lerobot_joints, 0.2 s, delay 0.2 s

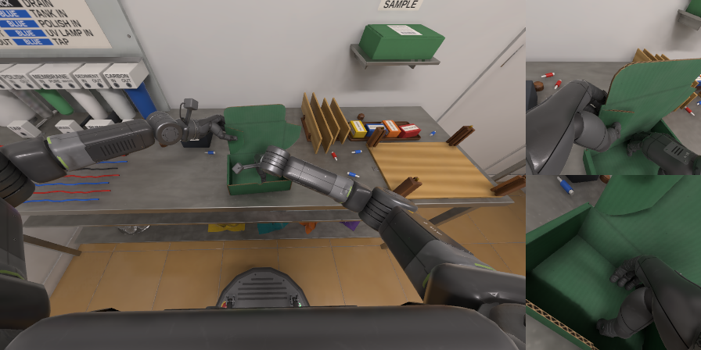R joints 52 18 -68 97 22 -78 56, 498 1 17, 1 1 -100, 98 21 1, 62, tips 13 7 124, 21 83 125, 3 84 125, -13 85 122, -27 87 109. L joints 86 49 -98 96 86 -18 61, 556 88 162, -4 -77 -64, -100 6 0, 7, tips 14 -41 120, 20 -60 122, 4 -66 123, -12 -68 122, -28 -70 109. Torso joints 291. Base. Head -1 51. Camera 84 1 573, 59 -1 -80, -2 -100 0
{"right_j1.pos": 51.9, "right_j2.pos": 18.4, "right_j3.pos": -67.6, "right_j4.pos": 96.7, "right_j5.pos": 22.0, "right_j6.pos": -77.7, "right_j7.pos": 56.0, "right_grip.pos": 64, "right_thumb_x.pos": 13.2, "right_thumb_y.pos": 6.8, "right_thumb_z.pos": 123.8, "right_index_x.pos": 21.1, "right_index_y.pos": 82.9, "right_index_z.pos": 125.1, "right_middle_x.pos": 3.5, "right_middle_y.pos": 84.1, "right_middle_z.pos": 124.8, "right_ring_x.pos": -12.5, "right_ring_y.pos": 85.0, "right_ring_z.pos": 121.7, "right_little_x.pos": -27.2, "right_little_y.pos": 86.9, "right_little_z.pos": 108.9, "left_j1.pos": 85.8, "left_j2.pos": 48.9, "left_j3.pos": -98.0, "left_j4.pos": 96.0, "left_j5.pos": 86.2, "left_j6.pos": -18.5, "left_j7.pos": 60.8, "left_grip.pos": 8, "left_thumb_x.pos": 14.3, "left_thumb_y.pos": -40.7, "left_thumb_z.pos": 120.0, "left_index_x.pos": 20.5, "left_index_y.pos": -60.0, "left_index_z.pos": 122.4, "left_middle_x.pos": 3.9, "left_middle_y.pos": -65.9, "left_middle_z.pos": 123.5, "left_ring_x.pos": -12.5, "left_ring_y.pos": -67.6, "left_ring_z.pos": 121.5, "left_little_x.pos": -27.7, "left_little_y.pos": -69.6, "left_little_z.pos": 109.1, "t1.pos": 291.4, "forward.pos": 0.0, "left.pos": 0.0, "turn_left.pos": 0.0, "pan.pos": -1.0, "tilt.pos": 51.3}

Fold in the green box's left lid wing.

{"right_j1.pos": 50.3, "right_j2.pos": 18.9, "right_j3.pos": -68.8, "right_j4.pos": 96.2, "right_j5.pos": 19.8, "right_j6.pos": -75.9, "right_j7.pos": 56.9, "right_grip.pos": 62, "right_thumb_x.pos": 15.3, "right_thumb_y.pos": 9.9, "right_thumb_z.pos": 124.7, "right_index_x.pos": 21.2, "right_index_y.pos": 83.7, "right_index_z.pos": 125.2, "right_middle_x.pos": 3.9, "right_middle_y.pos": 83.5, "right_middle_z.pos": 125.1, "right_ring_x.pos": -12.5, "right_ring_y.pos": 85.6, "right_ring_z.pos": 121.7, "right_little_x.pos": -27.2, "right_little_y.pos": 86.9, "right_little_z.pos": 108.9, "left_j1.pos": 86.0, "left_j2.pos": 46.7, "left_j3.pos": -98.0, "left_j4.pos": 94.0, "left_j5.pos": 86.5, "left_j6.pos": -18.6, "left_j7.pos": 60.8, "left_grip.pos": 0, "left_thumb_x.pos": 17.5, "left_thumb_y.pos": -58.9, "left_thumb_z.pos": 112.3, "left_index_x.pos": 20.4, "left_index_y.pos": -47.9, "left_index_z.pos": 118.5, "left_middle_x.pos": 3.9, "left_middle_y.pos": -59.8, "left_middle_z.pos": 122.1, "left_ring_x.pos": -12.5, "left_ring_y.pos": -64.2, "left_ring_z.pos": 121.5, "left_little_x.pos": -27.7, "left_little_y.pos": -66.2, "left_little_z.pos": 109.0, "t1.pos": 290.5, "forward.pos": 0.0, "left.pos": -0.1, "turn_left.pos": 0.0, "pan.pos": -1.0, "tilt.pos": 51.3}
